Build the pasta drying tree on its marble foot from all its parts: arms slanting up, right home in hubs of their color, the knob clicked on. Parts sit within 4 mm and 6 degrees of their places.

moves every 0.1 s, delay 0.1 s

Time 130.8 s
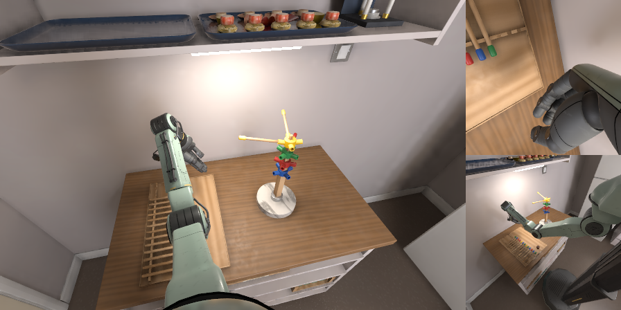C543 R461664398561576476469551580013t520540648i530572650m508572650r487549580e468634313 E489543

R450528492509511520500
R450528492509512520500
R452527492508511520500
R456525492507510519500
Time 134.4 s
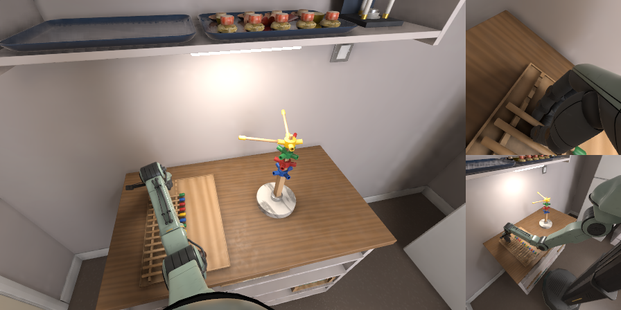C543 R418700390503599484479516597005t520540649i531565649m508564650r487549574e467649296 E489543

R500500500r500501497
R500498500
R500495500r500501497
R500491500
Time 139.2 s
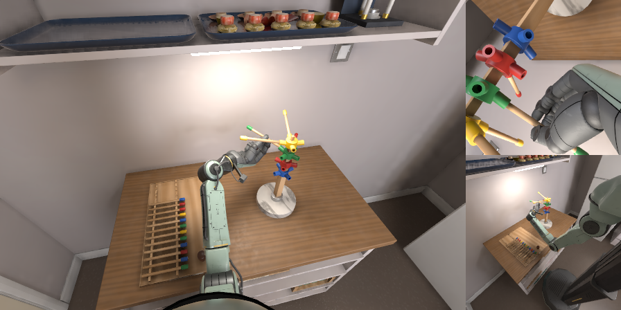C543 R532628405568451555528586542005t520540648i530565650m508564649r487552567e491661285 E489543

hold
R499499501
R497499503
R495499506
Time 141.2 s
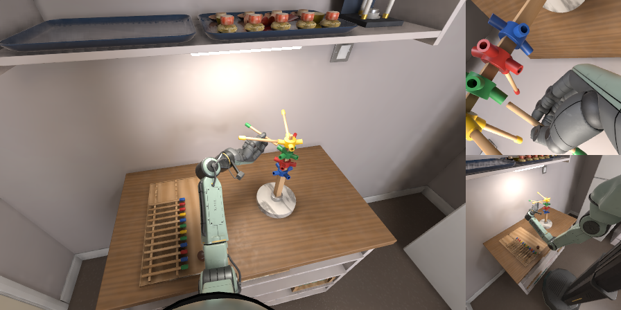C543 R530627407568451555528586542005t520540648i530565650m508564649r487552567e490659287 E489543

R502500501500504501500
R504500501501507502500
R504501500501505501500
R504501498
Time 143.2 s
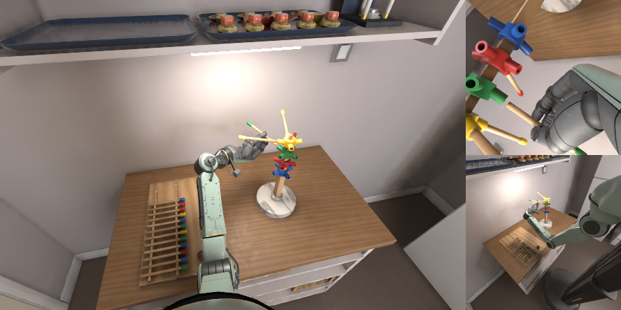C543 R530627408572452550530586540005t520540648i530565650m508564649r487552567e489657291 E489543

hold
hold
Rm499494498
hold
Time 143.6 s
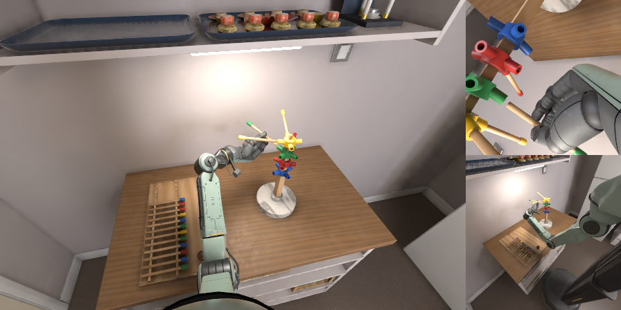C543 R530627408572452550530586540005t520540648i530565650m508564649r487552567e489657291 E489543

hold
hold
hold
hold
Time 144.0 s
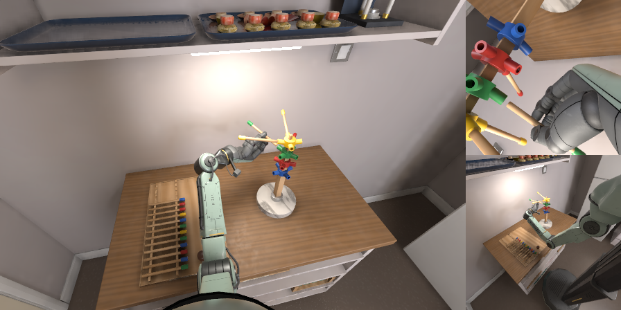C543 R530627408572452550530586540005t520540648i530565650m508564650r487552567e489657291 E489543

hold
hold
hold
R502501498500499500500
R504502496499497500500
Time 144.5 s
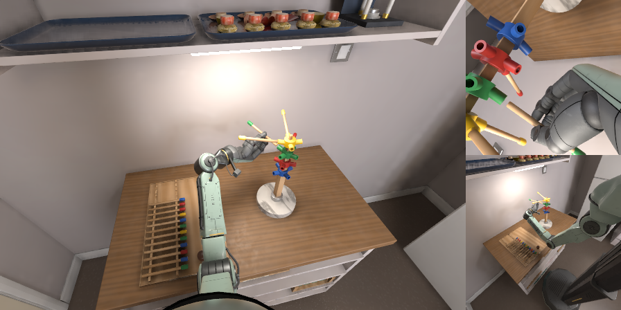C543 R530627408572452550530586541005t520540648i530565650m508564650r487552567e489657291 E489543

R504501496
R504500497
R504501496
R504502496
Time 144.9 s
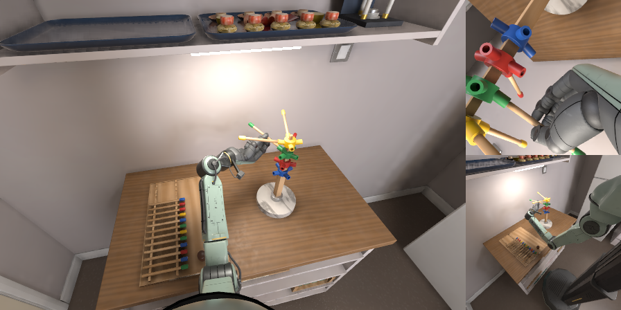C543 R532628406571452552529587541005t520540648i530565650m508564650r487552567e490659288 E489543

R503501497
hold
hold
R499500501
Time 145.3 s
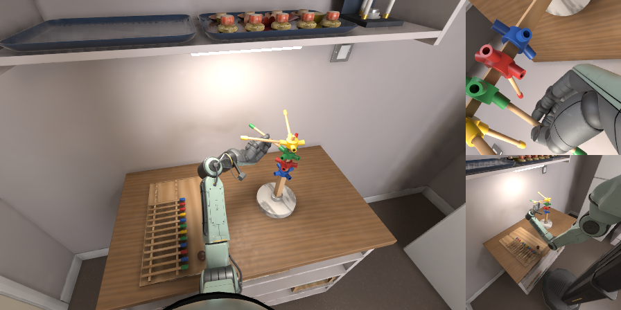C543 R533628405571452552529587541005t519540648i530565650m508564650r487552567e491659287 E489543

R497499503
R495498506
R494498507
R496499504
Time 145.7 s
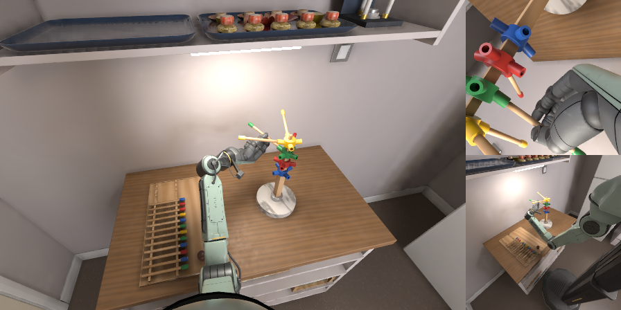C543 R531628408571452552529587540005t519540648i530565650m508564650r487552567e490658290 E489543

hold
hold
R500499500t501512497m500493496
hold
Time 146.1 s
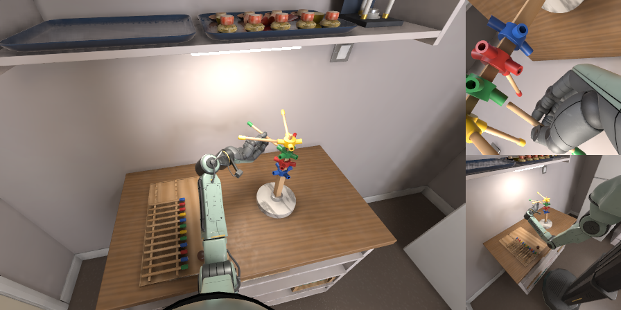C543 R531627408571452552529587540005t520540648i530565650m508564650r487552567e489658290 E489543

hold
hold
hold
hold
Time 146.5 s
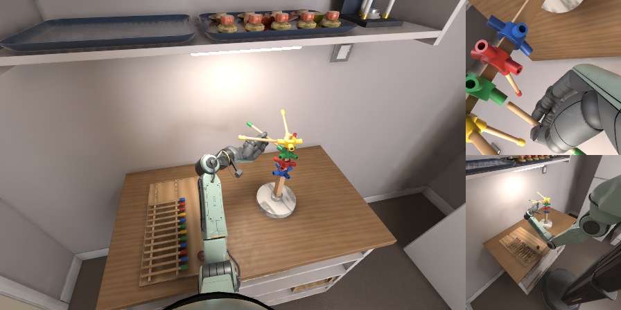C543 R531627408571452552529587540005t520540649i530565650m509564650r487552567e489658290 E489543

hold
hold
hold
hold
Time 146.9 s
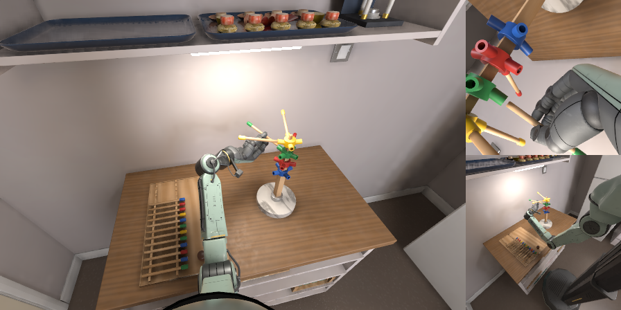C543 R531627408571452552529587540005t520540649i530565650m509564650r487552567e489658290 E489543

hold
hold
hold
hold
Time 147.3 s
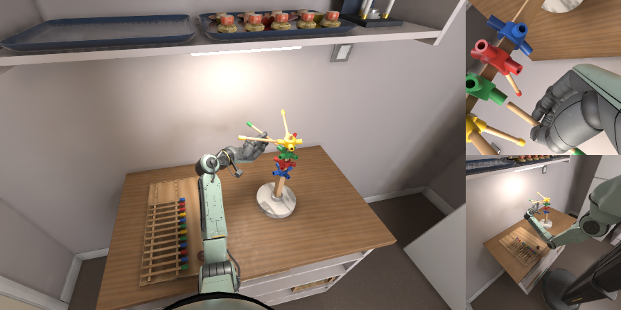C543 R531627408571452552529587540005t520540649i530565650m509564650r487552567e489658290 E489543

hold
hold
hold
hold
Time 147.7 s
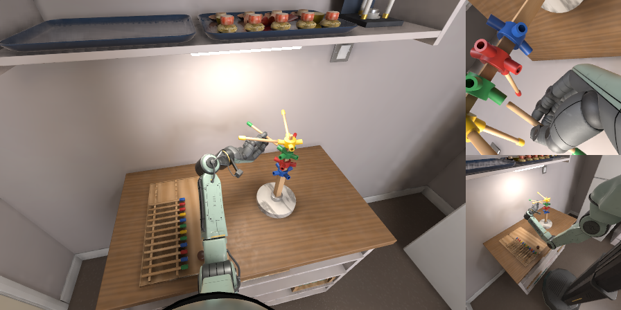C543 R531627408571452552529587540005t520540649i530565650m509564650r487552567e489658290 E489543

hold
hold
hold
hold
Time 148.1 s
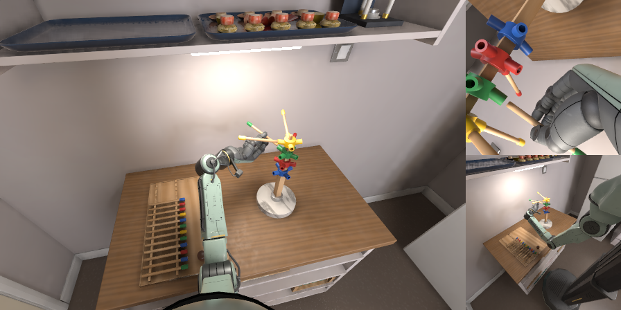C543 R531627408571452552529587540005t520540649i530565650m509564650r487552567e489658290 E489543

hold
hold
hold
Ri500497499
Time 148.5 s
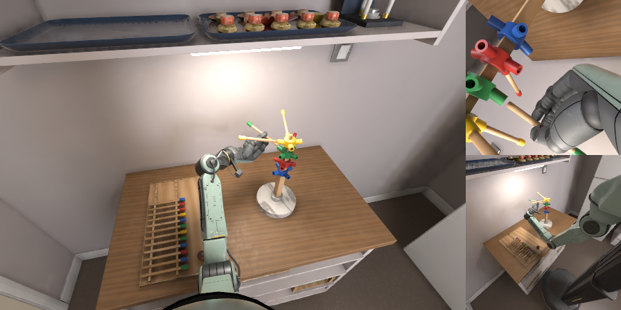C543 R531627408571452552529587540005t520540649i530565650m509564650r487552567e489658290 E489543

hold
hold
R498500498500502500500
R497500497500504500500
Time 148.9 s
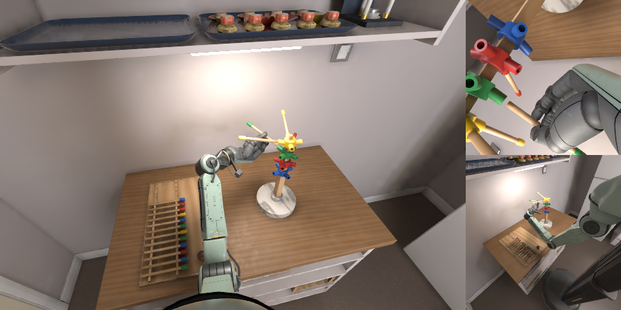C543 R531628408571452552529587540005t520540649i531566650m509564650r487552567e489658290 E489543

R499500497
R502500497500501500500
R503500497
R503500497
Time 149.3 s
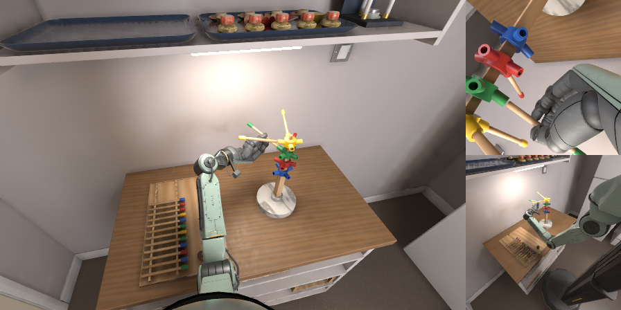C543 R531628406573452549530587539005t520540649i531566650m509564650r487552567e489657290 E489543

R504501496
R504501495
hold
R501500499
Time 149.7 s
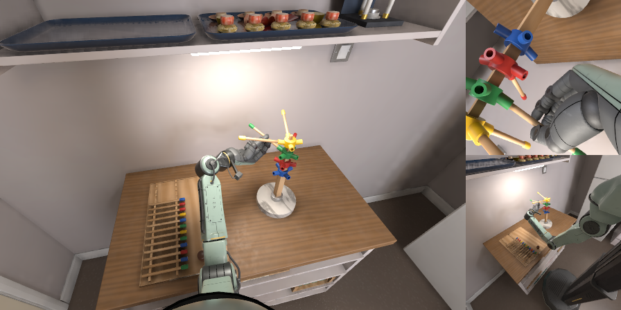C543 R532628405573452549530587539005t520540649i531566650m509564650r487552567e490658289 E489543

hold
hold
R502501498500501500500
R505501496
R507501495500501500500
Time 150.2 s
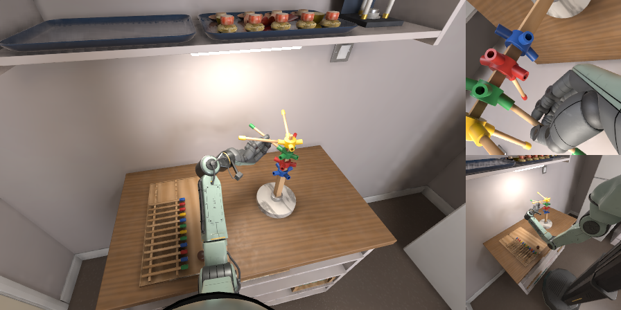C543 R533628404573452549531587539005t520540649i531566650m509564650r487552567e490659288 E489543

R506501495500502500500
R504501496
R503501498t500510497i499497499m499495498
Rt500503499i500499499m500498499
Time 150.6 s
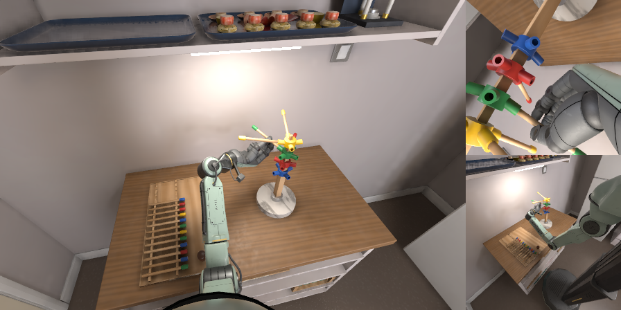C543 R535629402574452548531587538005t520540649i531566650m509564650r487552567e490659288 E489543

R500500500t500499500i500501500m500501500
hold
Ri500501500m500501500
Rt500499500i500501500m500501500
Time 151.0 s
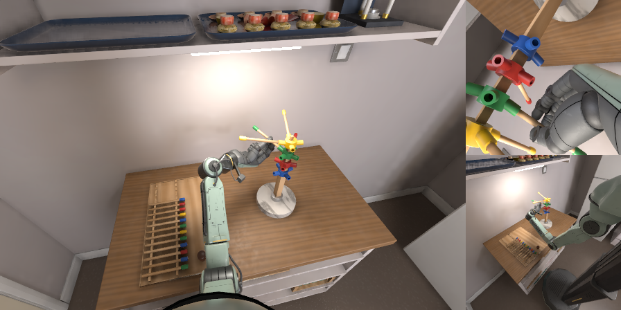C543 R535629402574452548531587538008t520539649i531567650m509565650r487552567e491659288 E489543

Rt500497500i500503500m500503500
Rt500493500i500509500m500509500r500498503
Rt500495500m500510500r500497507
Rt499499500m499507500r500497508
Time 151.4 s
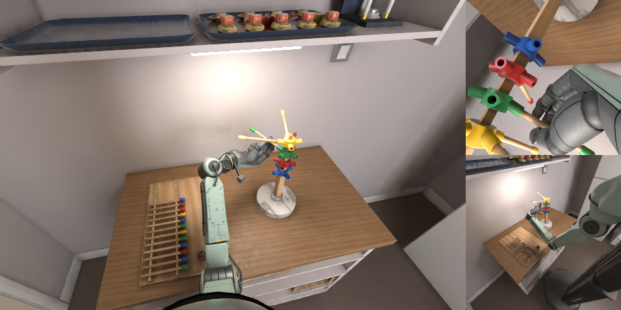C543 R535629402574452548531587538019t520534649i531573650m509572650r487550569e491659288 E489543

Rt499502500r500499507
Rt500503500r500500505
R499500499t500502500r500500504
R495503497
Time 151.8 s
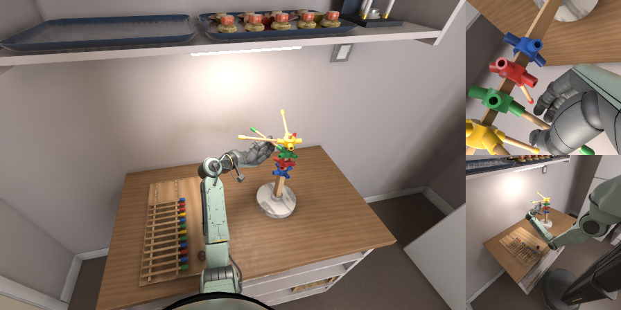C543 R535629402574452548531587538022t520535649i531576650m508576650r487549578e491659287 E489543

R490506494
R485509491500500501500
R480513490501500504500t500502500i499499500m500499500
R474516491504502510500
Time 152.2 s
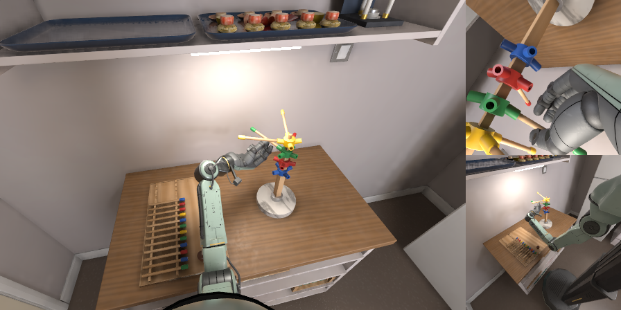C543 R531631400574453548531587538021t520536649i531576650m508576650r487548580e489660285 E489543

R470519493507504516500t500505499i499498500m500498499r500500499
R466520496508505521500t500501500i500499500m500499500r500500501
R463521497508507524500r500500501
R462521497508508525500t500503499i500499499m500499499r500500499
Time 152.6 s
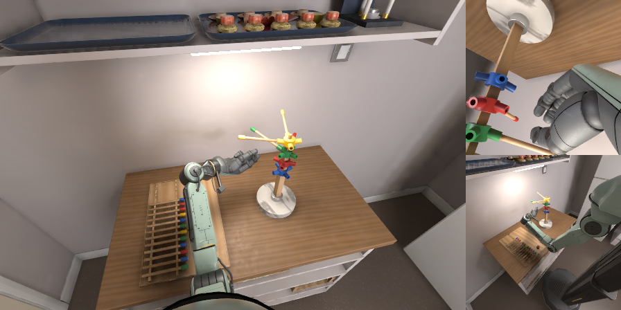C543 R516641396587470539509588547016t520539649i530574650m508575650r487548580e482658287 E489543

R462520496509508526500t500501500i500499500m500499500r500500499
R462520496509508526500t500501500i501500500
R462519496508508525500t500504499i500499500m500498500r500500499
R462519496507509525500t501509497i499496499m500496498r500500496
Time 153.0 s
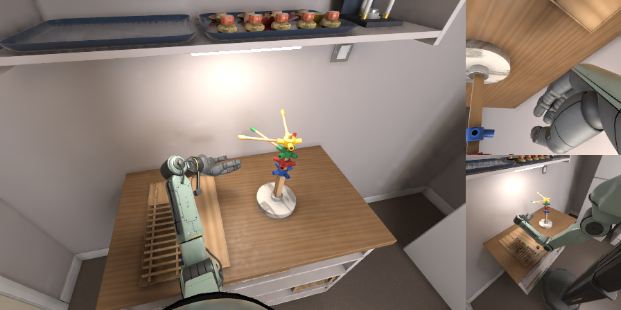C543 R499652394597503525483579559014t520540648i531574650m508574650r487548579e476655291 E489543

R461519496507510526500t500499500i500499500m500499500r500500501
R461518497507510526500t500499500i500501500r500500502
R460518497506511525500t500502500i500499500m500499500r500501500
R460518496505512525500t501508498i499497499m500496498r500500496
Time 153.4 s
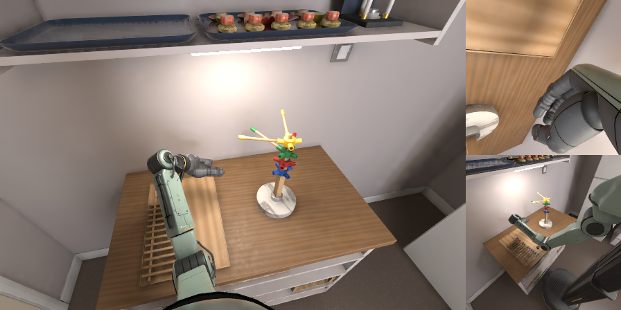C543 R481662391592538512465562571010t520543647i530573649m508572649r487548579e472652294 E489543

R460518496505512525500
R460517496504512525500t499494502i501503501m500503501r500499503
R460517496503513525500t499491502i501502501m500504502r500500504
R460517496503513525500t499492502m500503502
